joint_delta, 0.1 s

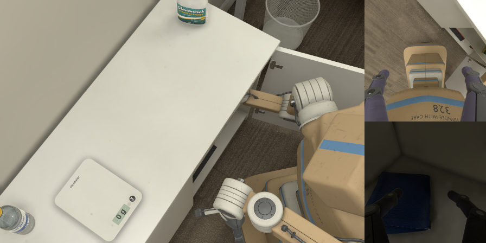R joints 0 13 29 103 -20 -42 114, 459 -525 489, 75 -29 -59, -36 -93 0, 80, tips 0 -48 146, 0 48 146. L joints 170 -16 -136 75 -9 82 -53, 361 -7 892, -7 0 -100, 0 -100 0, 126, tips 0 75 146, 0 -74 147. Torso joints 193. Camera 490 146 1996, -5 -37 -93, -98 20 -3

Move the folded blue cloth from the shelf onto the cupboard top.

R502499507482490523508493t500505500i500494500 L500500500499500500500500
